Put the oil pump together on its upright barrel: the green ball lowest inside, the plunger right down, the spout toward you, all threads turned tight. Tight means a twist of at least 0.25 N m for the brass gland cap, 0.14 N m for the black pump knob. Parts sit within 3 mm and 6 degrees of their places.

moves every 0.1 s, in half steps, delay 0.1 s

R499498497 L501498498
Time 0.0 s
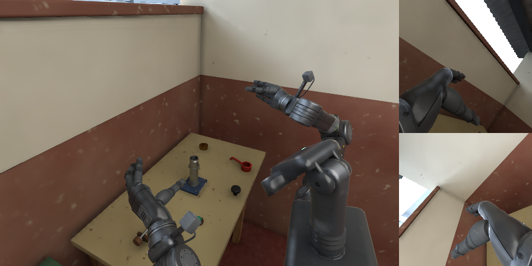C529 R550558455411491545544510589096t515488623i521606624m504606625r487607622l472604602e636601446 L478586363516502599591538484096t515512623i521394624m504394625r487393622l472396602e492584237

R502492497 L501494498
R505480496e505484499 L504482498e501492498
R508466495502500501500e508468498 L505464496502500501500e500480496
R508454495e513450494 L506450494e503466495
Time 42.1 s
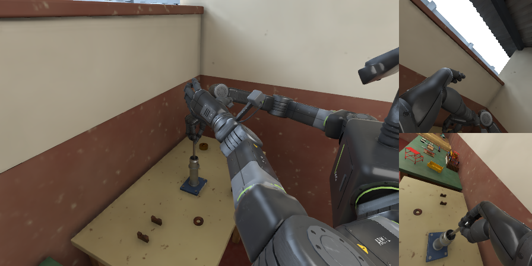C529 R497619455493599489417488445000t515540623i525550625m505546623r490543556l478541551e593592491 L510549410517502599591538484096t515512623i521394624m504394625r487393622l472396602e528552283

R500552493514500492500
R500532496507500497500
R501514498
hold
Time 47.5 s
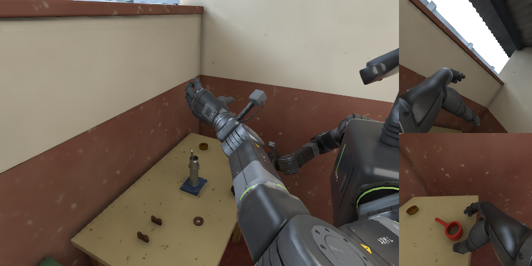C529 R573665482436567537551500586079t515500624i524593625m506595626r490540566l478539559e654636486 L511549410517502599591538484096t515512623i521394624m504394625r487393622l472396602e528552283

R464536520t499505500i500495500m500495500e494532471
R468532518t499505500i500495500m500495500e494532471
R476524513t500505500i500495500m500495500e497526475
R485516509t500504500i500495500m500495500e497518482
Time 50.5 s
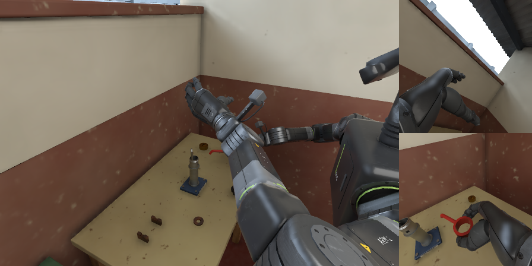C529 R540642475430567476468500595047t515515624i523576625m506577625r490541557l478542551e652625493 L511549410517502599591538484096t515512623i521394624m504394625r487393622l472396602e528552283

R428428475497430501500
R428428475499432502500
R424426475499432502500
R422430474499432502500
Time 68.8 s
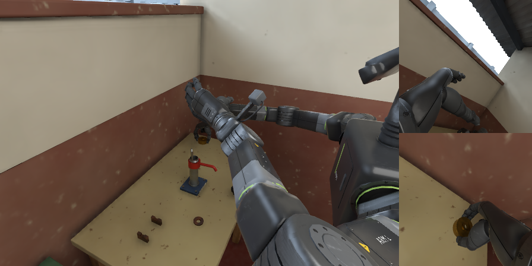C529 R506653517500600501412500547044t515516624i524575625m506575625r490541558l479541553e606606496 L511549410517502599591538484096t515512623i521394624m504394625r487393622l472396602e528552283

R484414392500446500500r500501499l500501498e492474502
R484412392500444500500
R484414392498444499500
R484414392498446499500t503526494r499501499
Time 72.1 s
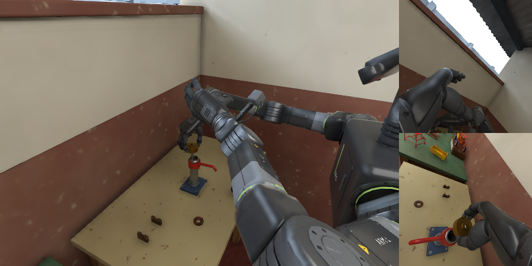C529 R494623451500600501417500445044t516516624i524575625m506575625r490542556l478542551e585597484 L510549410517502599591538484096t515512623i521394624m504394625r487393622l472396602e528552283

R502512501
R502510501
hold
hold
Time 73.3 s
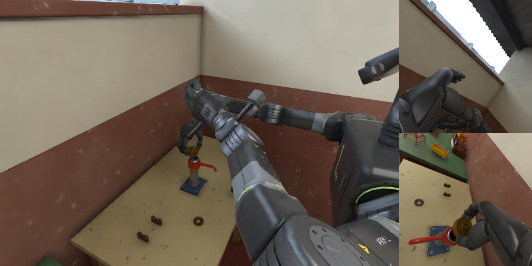C529 R494627451500600501417500445044t516516624i524575625m506575625r490542556l478542551e585599484 L510549410517502599591538484096t515512623i521394624m504394625r487393622l472396602e528552283

R503510502
R509508505
R513504510
R514502511
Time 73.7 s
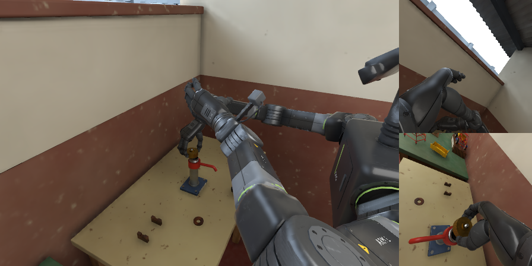C529 R495629451500600501417500445044t516516624i524575625m506575625r490542556l478542551e586600485 L510549410517502599591538484096t515512623i521394624m504394625r487393622l472396602e528552283

R513500510
hold
R505496503
hold
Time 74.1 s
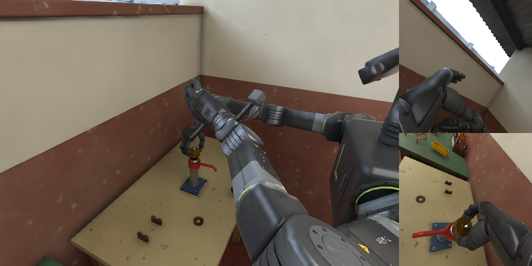C529 R496630454500600501417500445044t516516624i524575625m506575625r490542556l478542551e588601486 L510549410517502599591538484096t515512623i521394624m504394625r487393622l472396602e528552283

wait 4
R501500498
R501506498
R503518499
R503526499
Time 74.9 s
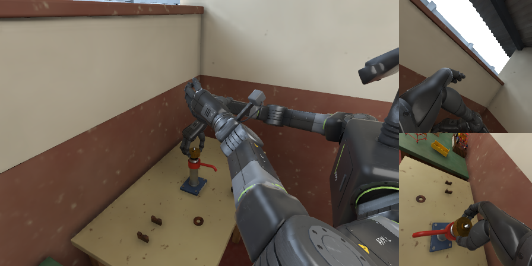C529 R496631453500600501417500445044t516516624i524575625m506575625r490542556l478542551e588601486 L510549410517502599591538484096t515512623i521394624m504394625r487393622l472396602e528552283

R503526499e504508500
R503520499500502500500e503504502
R502510501500516500500
R503504499500534500500
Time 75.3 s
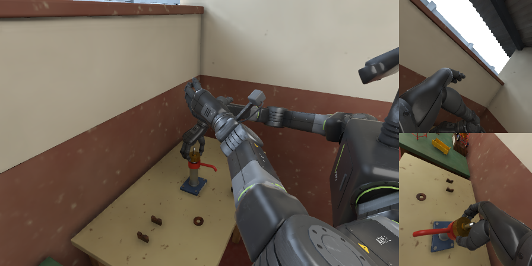C529 R497636454500600501416500445044t516516624i524575625m506575625r490542556l478542551e589603486 L510549410517502599591538484096t515512623i521394624m504394625r487393622l472396602e528552283

R503500499500556500500
R503500499500572500500
R502500501500582500500
R502500501500584500500
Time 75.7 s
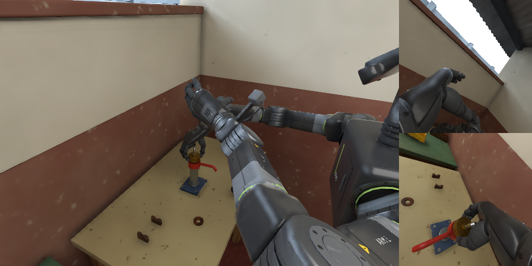C529 R497637454500600501403500476044t514516624i524575625m506575625r490542556l478542551e591603488 L510549410517502599591538484096t515512623i521394624m504394625r487393622l472396602e528552283

R503500499500570500500
R503498499500552500500
R503498499501528498500
hold
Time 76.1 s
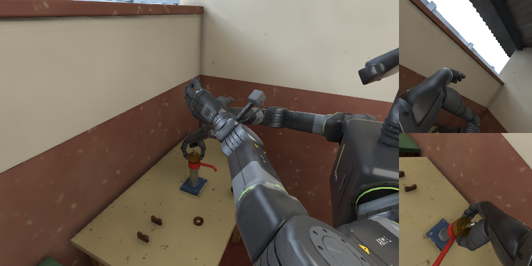C529 R496637454500600500403500524044t515516624i524575625m506575625r490542556l478542551e589603486 L510549410517502599591538484096t515512623i521394624m504394625r487393622l472396602e528552283

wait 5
Rt502514498i499493499m500493498
Rt500499500i500499500m500499500
Ri500501500m500501500
R503498499500498500500t500499500i500501500m500501500
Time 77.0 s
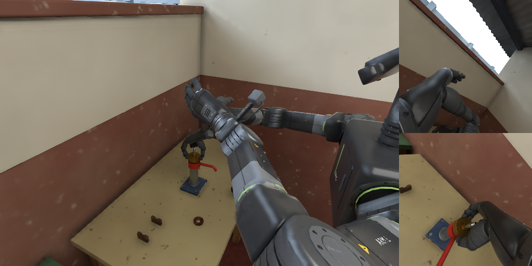C529 R496637454501600501404501528046t514515624i524576625m506576625r490542556l478542551e588603485 L510549410517502599591538484096t515512623i521394624m504394625r487393622l472396602e528552283

R503500499500484500500t500499500i500502500m500502500
R503500499500466500500t500498500i500502500m500502500
R504502500500444500500t500493500i500509500m500509500r500500503l500498503e521496515
R504500500499426502500t501489500i499513500m500515500r500499504l500499503
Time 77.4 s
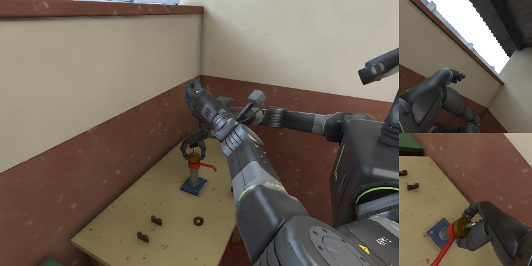C529 R497637454501600501401501517050t514513624i525578625m506578625r490542556l478542551e589603486 L510549410517502599591538484096t515512623i521394624m504394625r487393622l472396602e528552283

R503498502499418502500t501485500i499516500m500517500r500498507l501498506
R502498501499418502500l501499503
R500498500499432502500r500500504l500500502
R501500498497450501500m500501500r500500502l500500502
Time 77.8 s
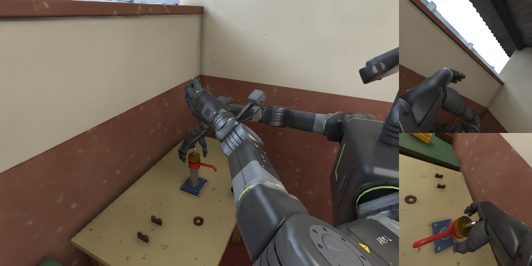C529 R497637454500600501409501459084t515497624i524596625m506597625r490540563l478540556e591603488 L510549410517502599591538484096t515512623i521394624m504394625r487393622l472396602e528552283

R503498499497474501500i500501500r500500502
Rr500500502
Rl500500501
Rr500500501
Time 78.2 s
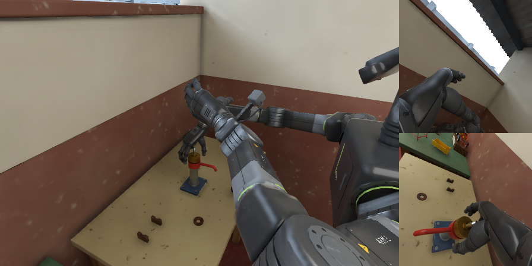C529 R497637454500600500417500445086t515496624i524597625m506597625r490541566l478540558e590604486 L510549410517502599591538484096t515512623i521394624m504394625r487393622l472396602e528552283

Rl501500501
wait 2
R479498485l500499501
R461498467
R470498449
R490498443
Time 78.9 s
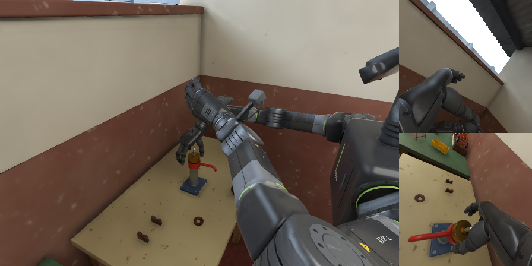C529 R493638451500600499417500445086t515496624i524597625m506597625r490540566l479539560e586603483 L511549410517502599591538484096t515512623i521394624m504394625r487393622l472396602e528552283

R483496443t500508502
R463496457t499511502
R446496488t497512502
R445498521t494511502
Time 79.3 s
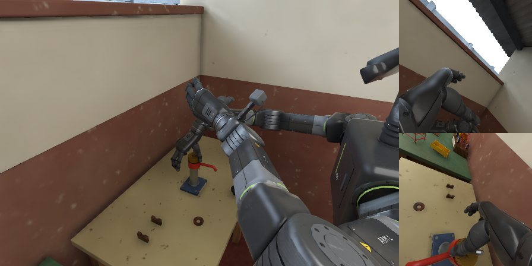C529 R489638441500600499416500445091t520491623i524597625m506597625r490540566l478539560e581603478 L511549410517502599591538484096t515512623i521394624m504394625r487393622l472396602e528552283

R460498550502498501500t490507501
R484498568t489501500
R517500564t490495499e518494525
R544500548t494490498
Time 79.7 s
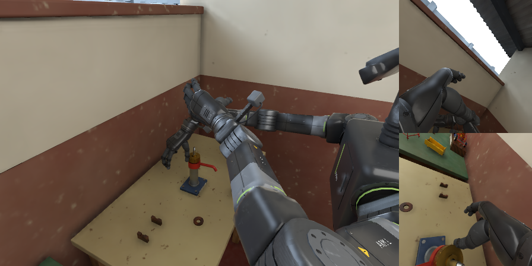C529 R480637447500600500417500445073t515509626i524597625m506597625r490540566l478539560e575601473 L510549409516501599591538484096t515512623i521394624m504394625r487393622l472396602e528552283

R560498513t499488498
R559496480t504488498
R545498450t508491499
R522496434t512497501
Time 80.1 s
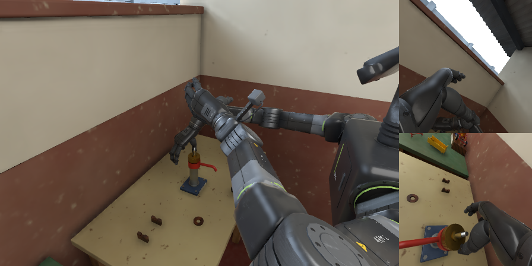C529 R489638452500600500417500444086t503496623i524597625m506597625r490540566l478539560e583602481 L510549411517502599591538484096t515512623i521394624m504394625r487393622l472396602e528552283

R490496435t513501502
R462496451t509506502
R446498488t503509502
R446498519t498510502
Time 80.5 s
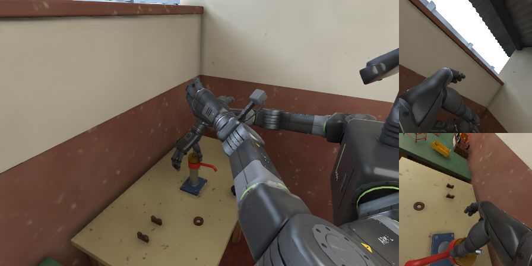C529 R489638441500600500417500444094t521488623i524597625m506597625r490540566l478539560e581603479 L511549410517502599591538484096t515512623i521394624m504394625r487393622l472396602e528552283

R461498549t494509501
R483500567t492504501
R515502568t490497500
R542504554t486489499
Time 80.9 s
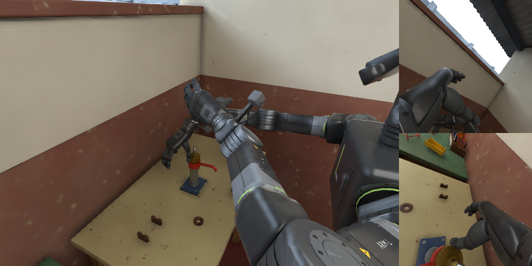C529 R480637446500600500417500445073t526509625i524597625m506597625r490540566l478539560e575601473 L510549409516501599591538484096t515512623i521394624m504394625r487393622l472396602e528552283

R562506521t488480498e548512548
R568506485t498476497
R551500451t505483497
R523498435t510492499
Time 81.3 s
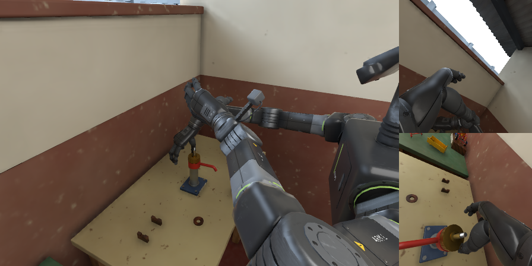C529 R489638452500600501417500445086t503496623i524597625m506597625r490540566l478539560e583602481 L510549411517502599591538484096t515512623i521394624m504394625r487393622l472396602e528552283

R490498440t511499501
R464498455t509504502
R446498488t504508502
R445498521t498510502
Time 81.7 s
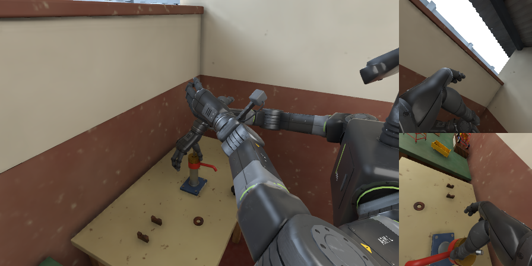C529 R490638441500600500417500445096t519486622i524597625m506597625r490540566l478539560e581603479 L511549410517502599591538484096t515512623i521394624m504394625r487393622l472396602e528552283

R460498550t493509502
R482500568t488507502
R514504569t485499501
R542506554t485490499
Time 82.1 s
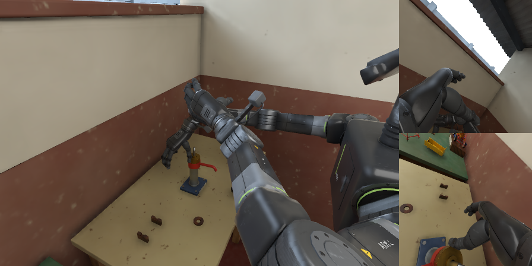C529 R480636445500600500416500445074t527508625i524597625m506597625r490540566l478539560e575600473 L510549409516501599591538484096t515512623i521394624m504394625r487393622l472396602e528552283

R564508522t488483498e547514550
R571506492t496479497e551514547
R568500492t504484498
R560498509t508491499
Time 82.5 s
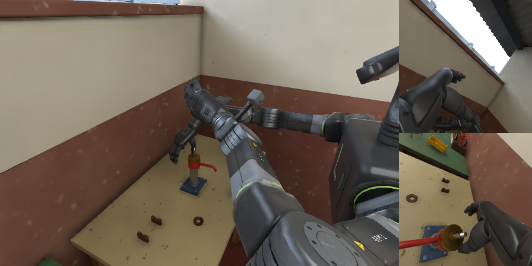C529 R489638452500600500417500445085t503497623i524597625m506597625r490540566l478539560e583602481 L510549411517502599591538484096t515512623i521394624m504394625r487393622l472396602e528552283

R538498518t507499501
Rt506505502
Rt504507502
hold
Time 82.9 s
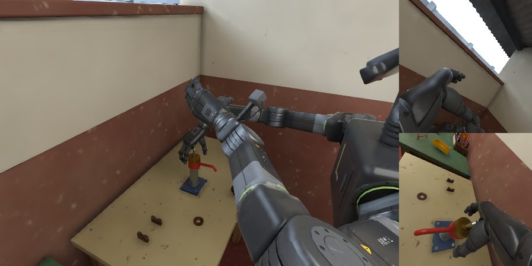C529 R497637454500600500417500444091t513491623i524597625m506597625r490540566l478539560e590603487 L511549410517502599591538484096t515512623i521394624m504394625r487393622l472396602e528552283

R503498499
hold
hold
hold
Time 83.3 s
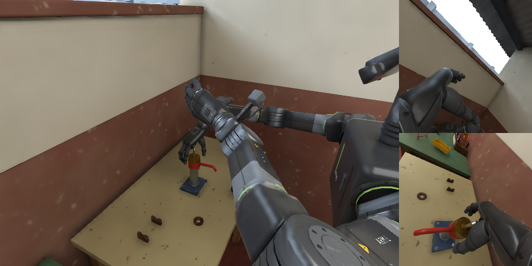C529 R497638454500600500417500444086t515496625i524597625m506597625r490540566l478539560e590604486 L510549410517502599591538484096t515512623i521394624m504394625r487393622l472396602e528552283

hold
Rt500504500i500495500m500495500
R501496498
Rt500504500i500495500m500495500
R501498498t500504500i500495500m500495500
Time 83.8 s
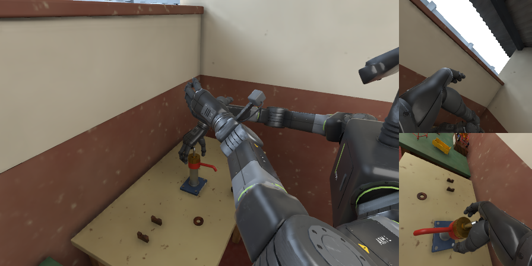C529 R497638454500600500417500444078t515500625i524592625m506593625r490540566l478539560e590604486 L510549410517502599591538484096t515512623i521394624m504394625r487393622l472396602e528552283

Ri500495500m500495500
Rt500503500i500495500m500495500
Rt500503500i500495500m500495500
Rt500503500i500495500m500495500
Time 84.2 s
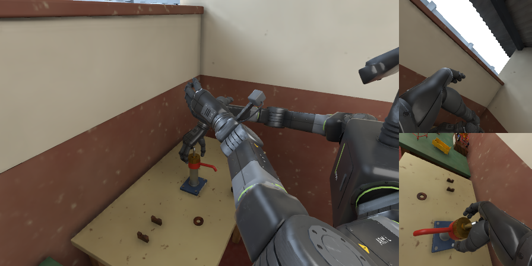C529 R497638454500600500417500445068t515504625i524586625m506587625r490540566l478539560e590604486 L510549410517502599591538484096t515512623i521394624m504394625r487393622l472396602e528552283

Rt500503500i500495500m500495500
Rt500504500i500495500m500495500
Ri500495500m500495500
Rt500504500i500495500m500495500
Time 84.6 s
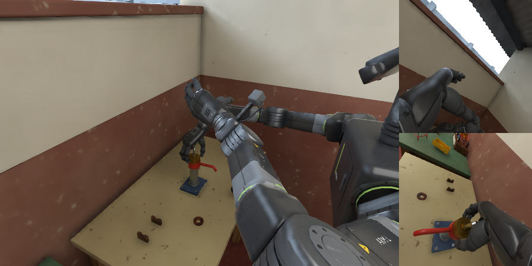C529 R497638453500600500417500444057t515508625i523580625m506580626r490540566l478539560e590604486 L510549410517502599591538484096t515512623i521394624m504394625r487393622l472396602e528552283

Rt500504500i500495500m500495500
Rt500504500i500495500m500495500
Rt500504500i501500500m500499500
Rt500504500i500501500
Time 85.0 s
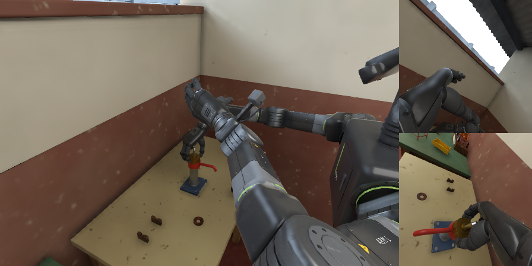C529 R497638453500600500417500444049t515512625i524576625m506576626r490540566l478539560e590604486 L510549410517502599591538484096t515512623i521394624m504394625r487393622l472396602e528552283

Rt500501500i500499500m500498500
R503496499500502500500t501507499i499495499m500494498r500500499l501500499
R503496499500514500500t501514498i499491499m500490497r500500497l501500497
R503498499500530500500t501519497i499490498m500489496
R502496501500552500500m500489497r500500497l501500497
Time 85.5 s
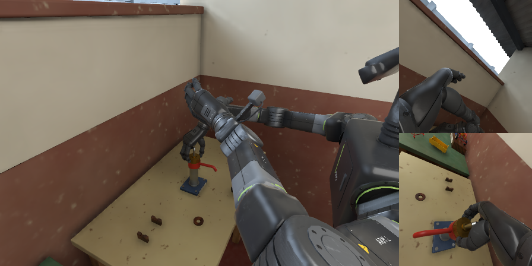C529 R497638453500600500414500449045t514514624i524574625m506575625r490540564l479539558e590603487 L510549410517502599591538484096t515512623i521394624m504394625r487393622l472396602e528552283

R502496501500568500500t503519497i499490498m499488497r500500497l501501497
R502496501500574500500t505519497
R502498504500576500500r500500497l500500498
R501498505500578500500m499487497l500500498
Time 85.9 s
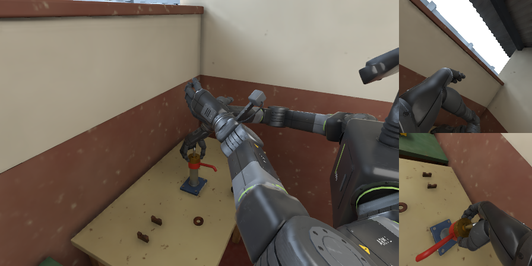C529 R497638453500600500400500491043t512516624i525572625m507576625r490540561l479540555e591603488 L510549410517502599591538484096t515512623i521394624m504394625r487393622l472396602e528552283

R501498505502576501500t507518497i498492499r500501497l500500498
R503498507502566501500e474494482
R504498505500548500500t511519497r500501498l500501499
R503498499500528500500
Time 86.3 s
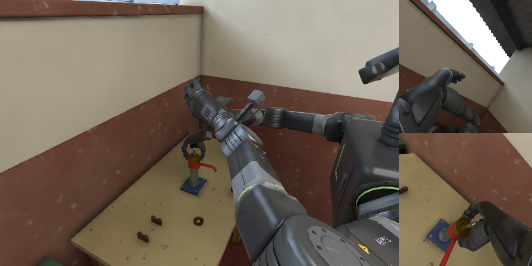C529 R496638454499600500407499537044t510515624i525574626m506574626r490541558l479540552e588603485 L510549410517502599591538484096t515512623i521394624m504394625r487393622l472396602e528552283

Rt512519497i498489497r500501498l500501499
R501498494
hold
Rt514519497i497489498m500490497r499501499l500501499
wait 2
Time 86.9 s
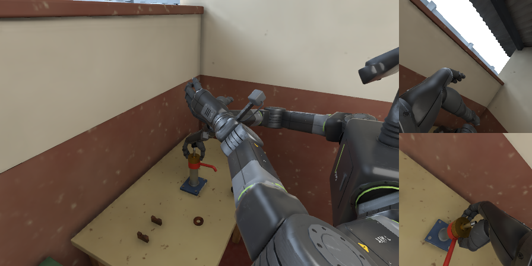C529 R497638455499600500410499544043t510515624i525574625m506573626r490542556l478541551e586603484 L510549410517502599591538484096t515512623i521394624m504394625r487393622l472396602e528552283

Rt507510499i498494499m500495498
R501496491t499500500i500499500m500499500r501500500
Rt500499500i500501500m500501500
Rt501499500i500502500m500502500
R501496494t502498500i500502500m500502500
R502494497t501498500i500502500m500502500l500499501
